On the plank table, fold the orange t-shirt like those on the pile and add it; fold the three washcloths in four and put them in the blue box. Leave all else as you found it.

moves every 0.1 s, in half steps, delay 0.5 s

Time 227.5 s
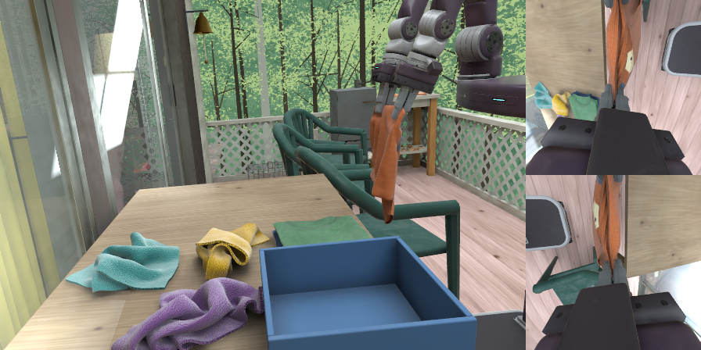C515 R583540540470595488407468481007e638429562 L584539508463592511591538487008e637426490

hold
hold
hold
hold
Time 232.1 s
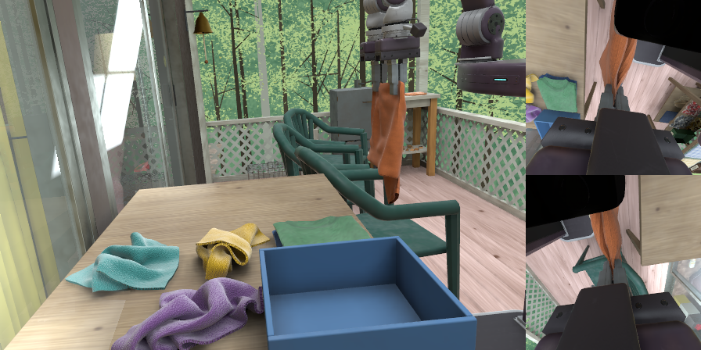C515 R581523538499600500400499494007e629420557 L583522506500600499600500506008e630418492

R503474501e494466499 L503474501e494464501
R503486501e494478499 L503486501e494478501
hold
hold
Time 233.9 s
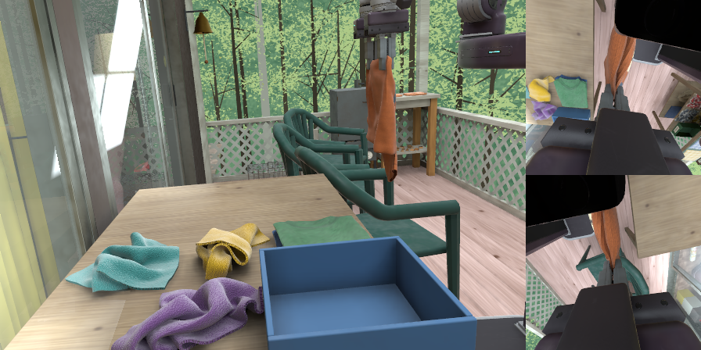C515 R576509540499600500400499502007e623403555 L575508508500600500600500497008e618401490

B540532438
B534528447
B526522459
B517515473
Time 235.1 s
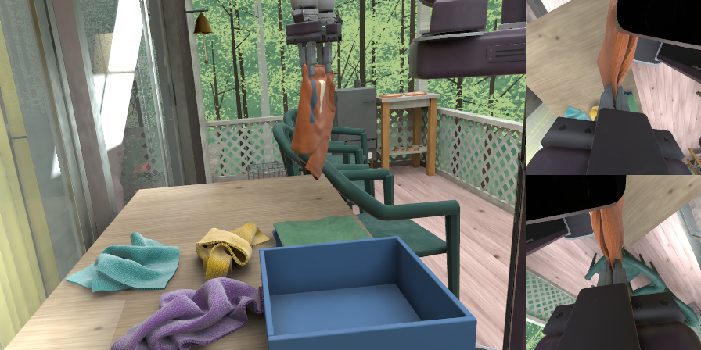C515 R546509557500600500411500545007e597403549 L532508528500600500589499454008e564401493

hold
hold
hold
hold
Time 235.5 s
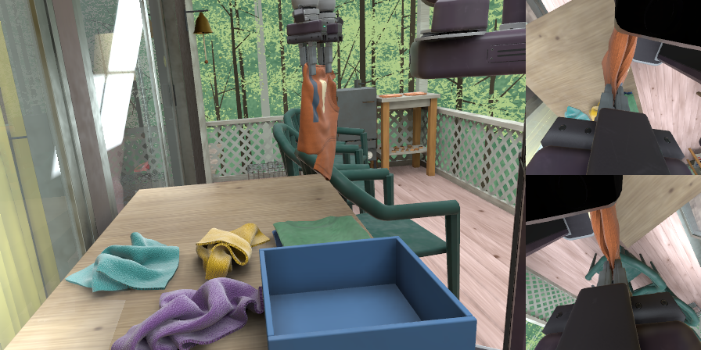C515 R546509557500600500411500546007e597404550 L532509528500600500589499454008e564401493

hold
hold
hold
hold
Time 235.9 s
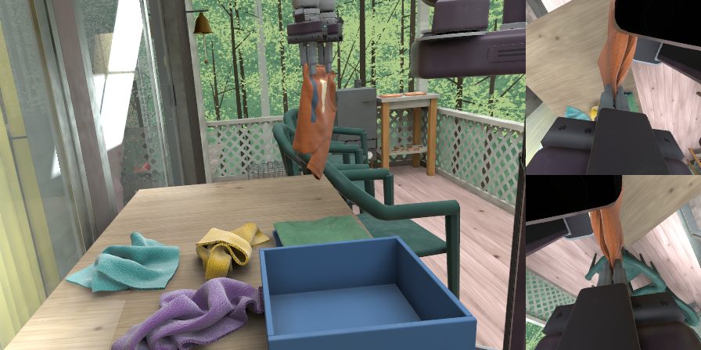C515 R547509557500600500411500546007e597404549 L532508528500600500589500454008e564401493

hold
hold
hold
hold
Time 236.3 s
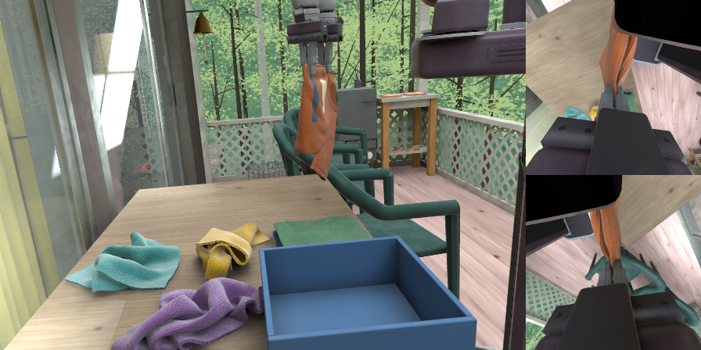C515 R547509557500600500411500546007e597404549 L532508528500600500589500454008e564401493

R500500500500502500500 L498500501500502500500
R489500502499510503500 L480500510504510502500
R477498505498520504500 L460500520505520504500
R471498506498526504500 L451500523506526506500
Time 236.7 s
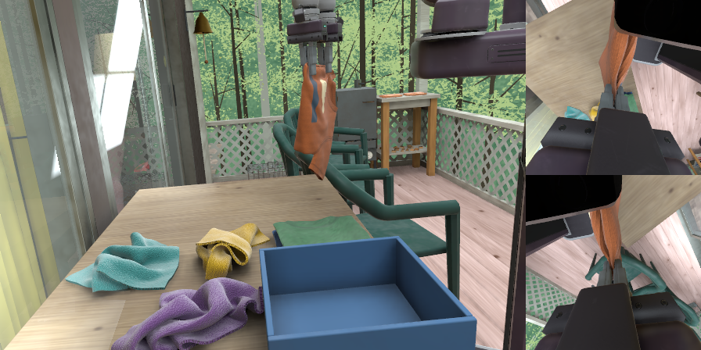C515 R547509557500600500411500546007e597404549 L532508528500600500589500454008e564401493

R471500506499526506500 L449500524506526506500
R473498505499524506500 L449498524509524506500
R473496505499526506500 L451496523509526506500
R473498505499526506500 L451496523507526507500
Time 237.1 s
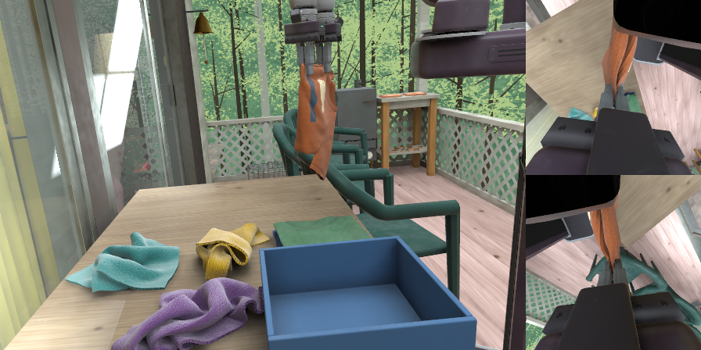C515 R545509557499600500414499550007e596404550 L529508529499600501587501450008e564402493

R473498505499526506500 L451498523507524507500
R473498505499524506500 L451500523506524506500
R474498504499524506500 L454500524506526506500
R485504507499526506500 L468504529507526507500
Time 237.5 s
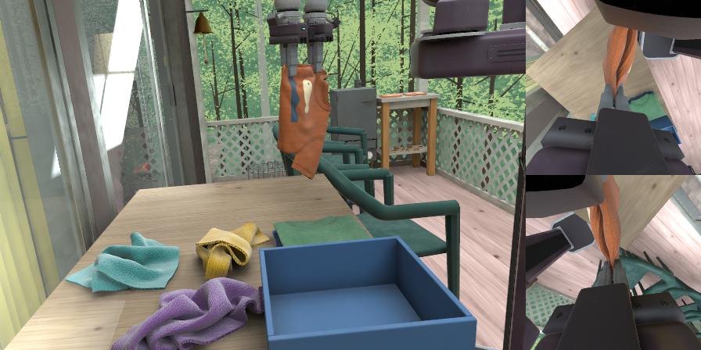C515 R538508559495600499425497566007e594405551 L518508535496600506575507435008e559405495

R496510509500526504500 L483510534505524509500
R502512511501524506500 L492512536504524510500
R502512508501524506500 L493510535502524508500
R502510508499524506500 L492512533502524508500
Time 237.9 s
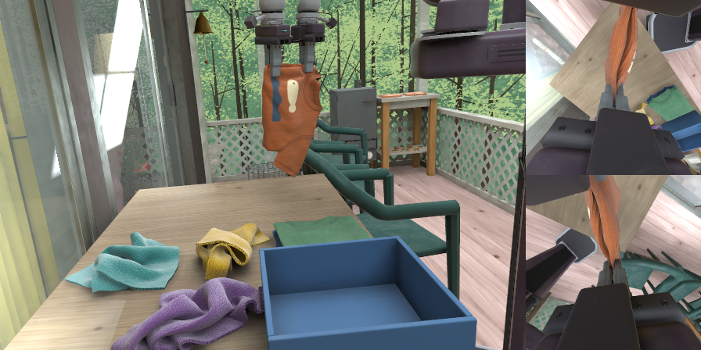C515 R532508560491600499438495579007e591407551 L507507540494599511561513422008e553410496

R501512509499524506500 L492512533502524508500
R501512509501526506500 L493512535502524508500
R502512508501526506500 L492512536504524510500
R502512508501524506500 L490512534504524510500
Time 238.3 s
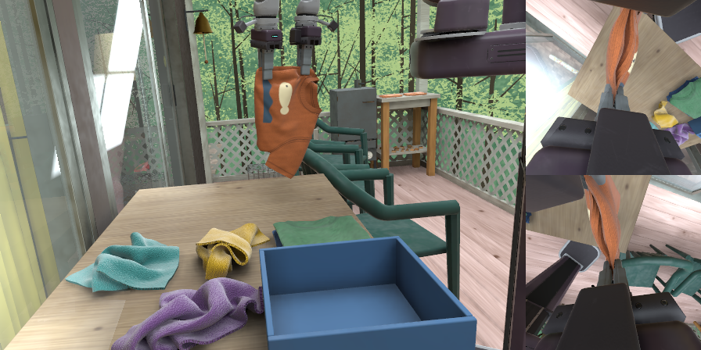C515 R531510562488599501455493589007e591408552 L502509548491598516545518412008e551414499

R501512509500524504500 L492512533502524508500
R501512509500524504500 L493512535502524508500
R501510509500524504500 L492512533502522508500
R502506503500514504500 L495506519503514505500
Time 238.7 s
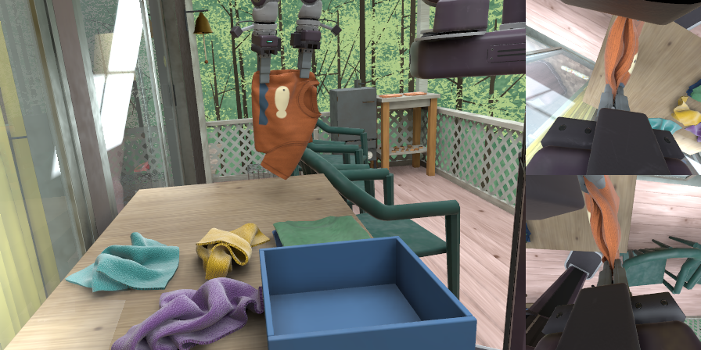C515 R530512564484599504472492596007e591408553 L500511555489598518527521406007e549419503

hold
R503500498
R503500498500502500500
L502502499
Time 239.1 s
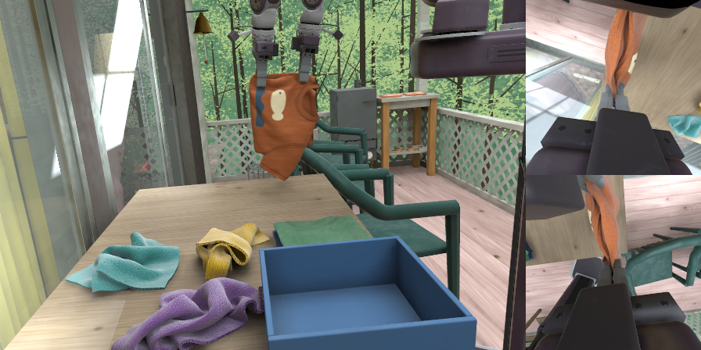C515 R530515566481598507490491599007e590409553 L498514563487597522509523403007e548424507

hold
hold
hold
L502498499
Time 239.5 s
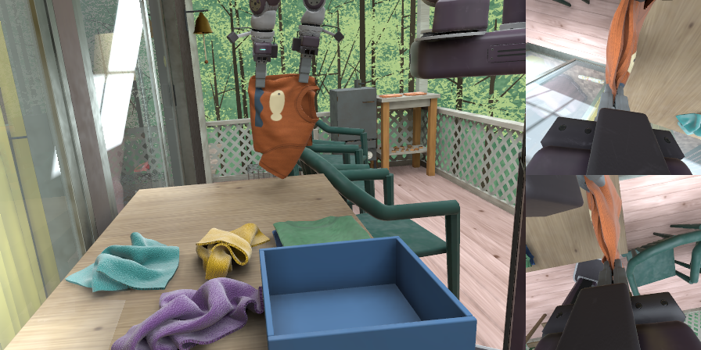C515 R530515567480598507494491599007e590409553 L498514565487596523505524403007e548425508

R504498500
hold
hold
hold
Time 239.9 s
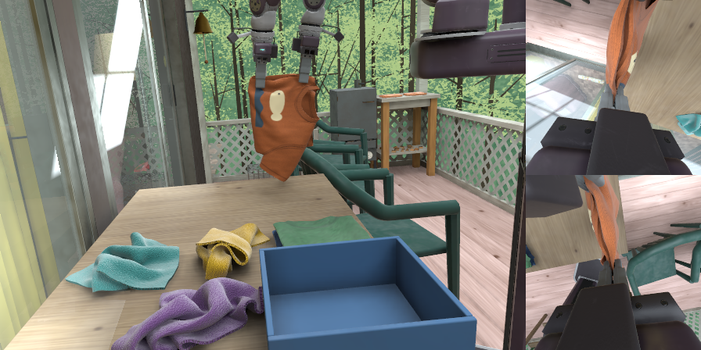C515 R530515567480598507495491599007e590409553 L498515565487596523505524403007e548425508

hold
hold
R502514485 L505514485498500501500
R504528472 L505528471497500499500
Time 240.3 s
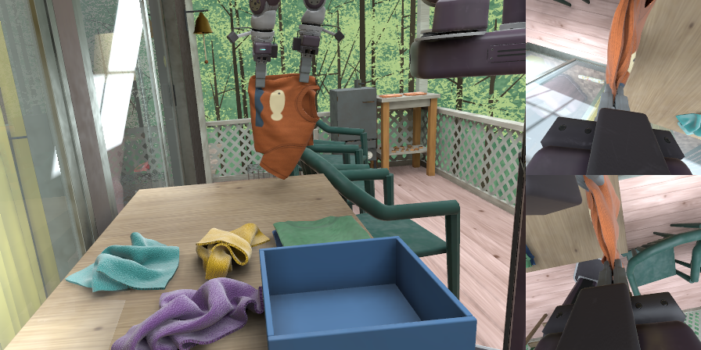C515 R531515567480598507495491599007e590409553 L498514565487596523505524403007e548425508

R503534467503500501500 L504532465496500498500
R504534465 L504534465496500498500
R504534465 L505534466496502498500
R505532466 L505532466496502498500
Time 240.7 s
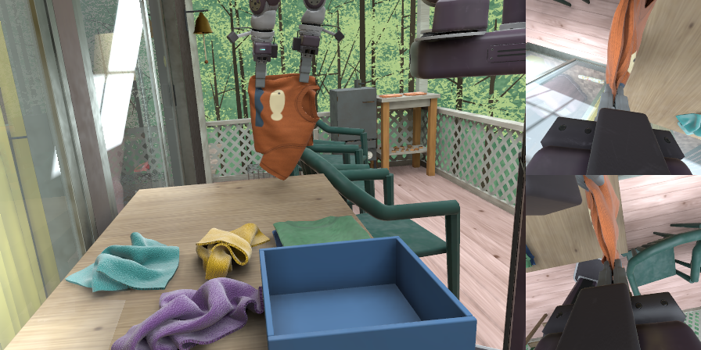C515 R530515567480598507495491599007e590409553 L498514565486596523505524403007e548425508

R506532468501500502500 L505532466494500499500
R503534467503500501500 L505532466494500499500
R505534466 L504534465496500498500
R503532467 L504534465496500498500
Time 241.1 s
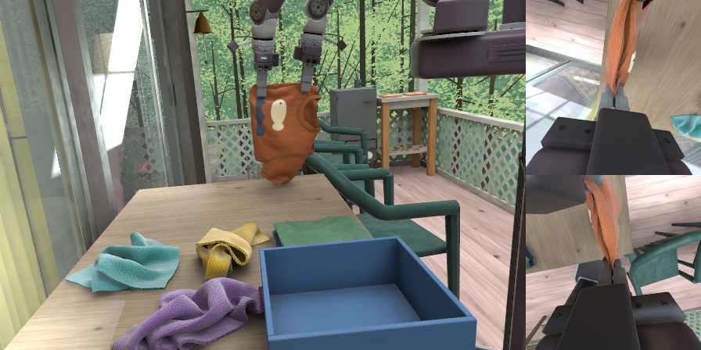C515 R531522559481598508494490599007e587412550 L498522557488597521505521402007e546425507

R503532467 L505532466
R505534466501500502500 L505532466497500499500
R505534466 L507534465494500499500
R503532467 L505532466494500499500
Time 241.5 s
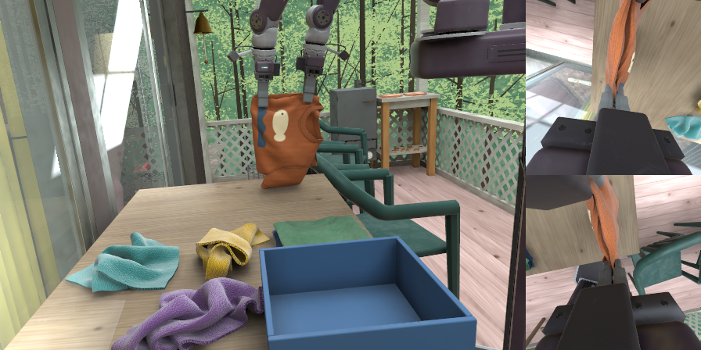C515 R531530552481598510494489599007e584416546 L499529550490598517505518402007e544427506

R503532467502500499500 L505532466496500498500
R503534467 L505534466496502498500
R502534466 L504534465496502498500
R505534466501502502500 L504534465496500498500
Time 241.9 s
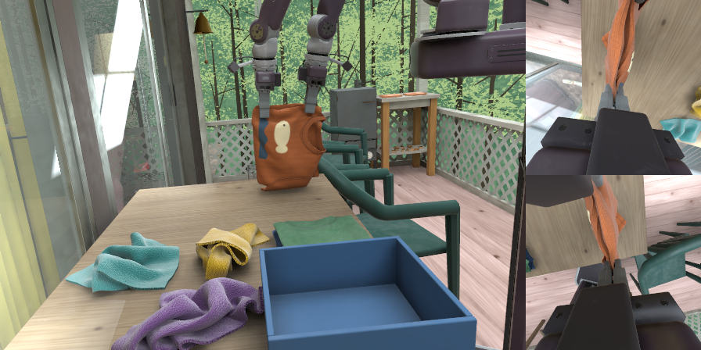C515 R532537545480597510494489599007e581421541 L499536543491598515506516401007e541429504

R505534466 L505534466496500498500
R505534466500500500500 L507536465496500498500
R505534466 L504534465496500498500
R505534466502500499500 L504534465
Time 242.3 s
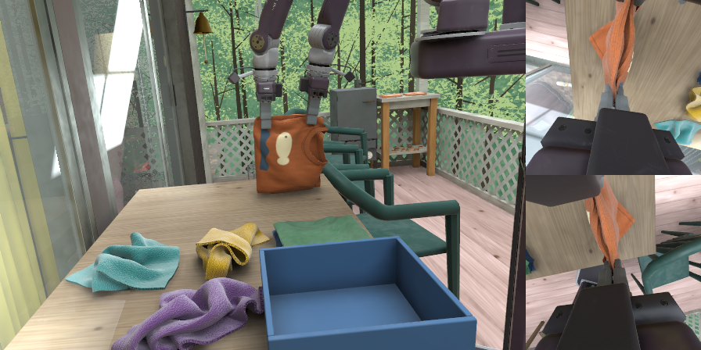C515 R532544538481598511494488599007e579427537 L500543536493599512506512401007e538432503

R504534465 L505534466497500499500
R504534465 L504534465496500498500
R502534466500500500500 L504534465496500498500
R502534466 L505534466496500498500
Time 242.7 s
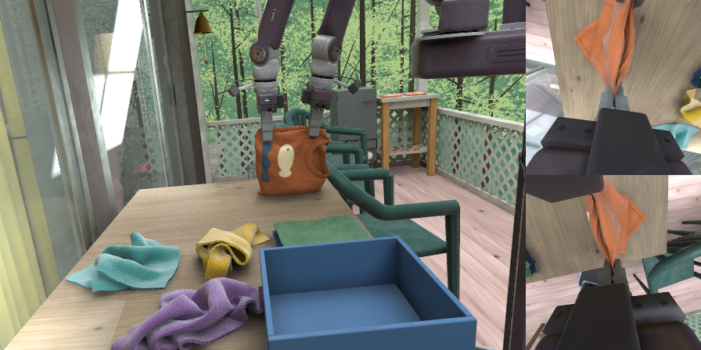C515 R533551530481598511494487599007e577434531 L500551528495599509506510401007e535436501

R505534466499502498500 L505536466496500498500
R505534466 L505534466
R505536466500500500500 L504534465497502499500
R504534465 L504534465494500499500
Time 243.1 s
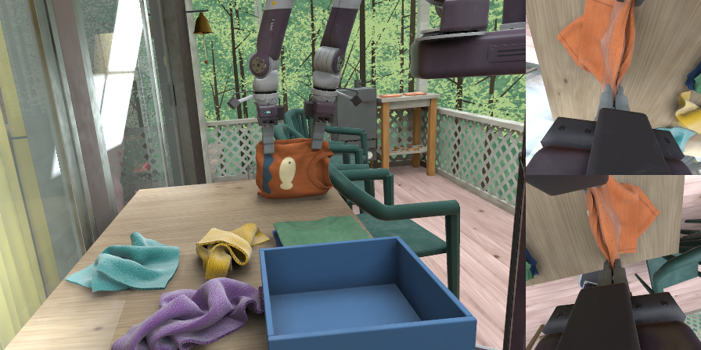C515 R533559523482598512494486599007e576441526 L501558521497600507506507400007e532440499

R503532467500500500500 L505534466
R502532468501500497500 L506532468497500499500
R503532467 L504530469
R504532469499500498500 L504532469496500500500
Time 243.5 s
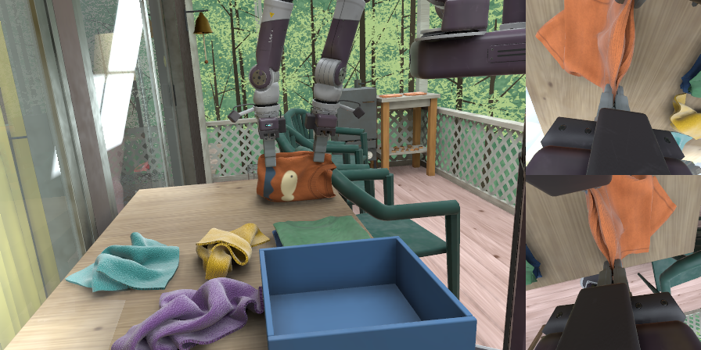C515 R534567515483598513495486599007e575448520 L501566513499600505506505400007e528445496

R504532469 L504532469
R504532469499502498500 L504532469
R504532469 L504532469498500501500
R503530467499500498500 L504530469
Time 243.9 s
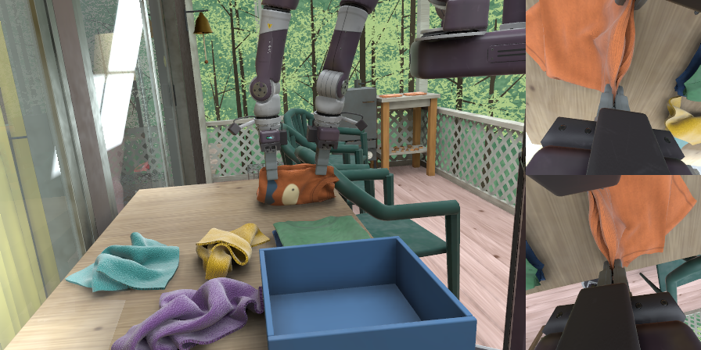C515 R534574508485598513494486599007e574456515 L502573506500600503506503400007e525451494

R503526467 L503524467497502499500
R503522467499500498500 L503522467
R503520467 L505520466498500501500
R504518469 L506518468
